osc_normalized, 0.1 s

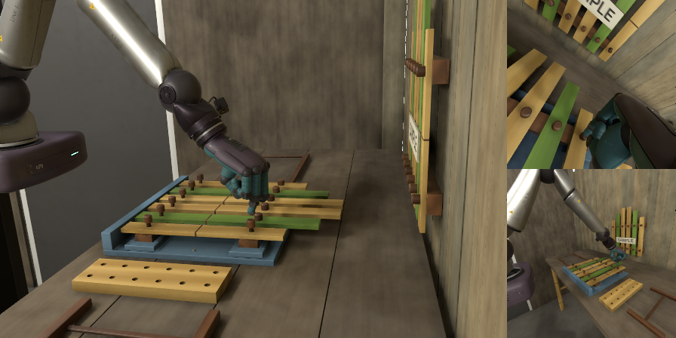R 624 -85 83, 0 0 -100, 99 -14 0, 0, tips 21 44 81, 17 48 125, 6 44 74, -10 40 66, -22 39 60. Base. Camera 837 -834 362, -25 93 -26, 97 25 -5

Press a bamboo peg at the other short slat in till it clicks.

[-0.001, -0.002, -0.029, 0.000, 0.000, 0.000, 1.00, 0.000, 0.000, 0.000, 0.000, 0.000, 0.000, 0.000, 0.000, 0.000, 0.000, 0.000, 0.000, 0.000, 0.000, 0.000, 0.000, 0.000, 0.000]
